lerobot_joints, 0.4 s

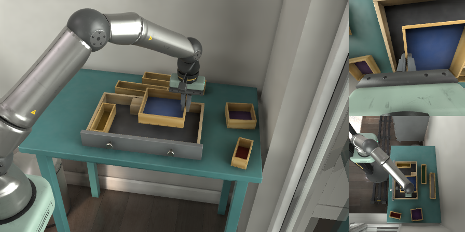R joints 44 45 1 77 -1 58 -44, 490 -429 91, 0 0 -100, -1 100 0, 4. Torso joints 482. Camera -508 -500 884, 76 8 -64, 14 -99 4
{"j1.pos": 44.3, "j2.pos": 45.1, "j3.pos": 1.1, "j4.pos": 77.0, "j5.pos": -0.8, "j6.pos": 57.9, "j7.pos": -43.5, "grip.pos": 4, "t1.pos": 481.6}

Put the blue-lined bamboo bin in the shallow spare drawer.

{"j1.pos": 44.6, "j2.pos": 45.5, "j3.pos": 1.3, "j4.pos": 77.1, "j5.pos": -0.6, "j6.pos": 57.7, "j7.pos": -43.8, "grip.pos": 0, "t1.pos": 481.7}
